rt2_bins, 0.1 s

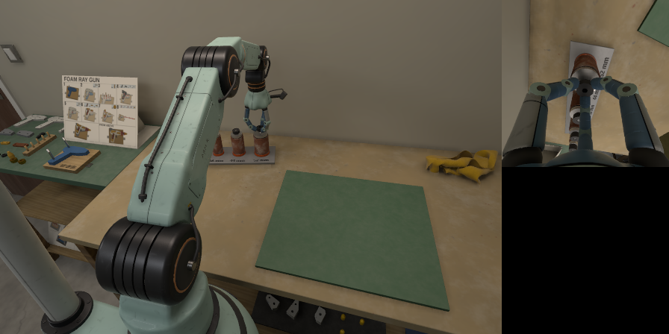R 660 35 129, 0 0 -100, -99 16 0, 21, tips 0 -19 146, 15 9 145, -16 9 146. Base. Camera -204 -253 664, 73 29 -62, 30 -95 -9

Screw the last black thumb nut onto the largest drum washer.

0 128 128 126 128 128 128 244 128 128 128 128 128 128 128 128 128 128 128 128
